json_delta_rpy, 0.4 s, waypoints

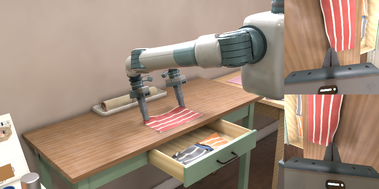R 671 -123 888, -35 1 -94, 94 0 -35, 3. L 674 144 888, -34 0 -94, -94 1 34, 2. Base. Camera -589 1182 1622, 73 -59 -34, -64 -77 -4

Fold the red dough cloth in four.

{"right": {"position": {"x": 3.0, "y": -0.2, "z": -1.2}, "rotation": {"roll": -0.1, "pitch": -0.1, "yaw": 0.0}, "grip": 0.04}, "left": {"position": {"x": 2.7, "y": -0.2, "z": -1.6}, "rotation": {"roll": 0.1, "pitch": 0.1, "yaw": -0.1}, "grip": 0.01}, "base": {"forward": -0.1, "left": 0.0, "turn_left": 0.0}}
